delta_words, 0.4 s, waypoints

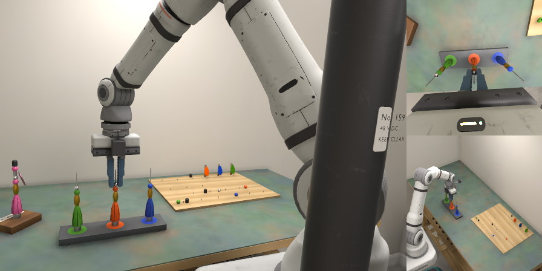R -210 238 699, 0 100 0, 90 0 43, 10. Base. Camera 376, 1 15 99, 100 -6 0

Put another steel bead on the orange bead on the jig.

R near 1 tipaway 0 open 12 B500500500
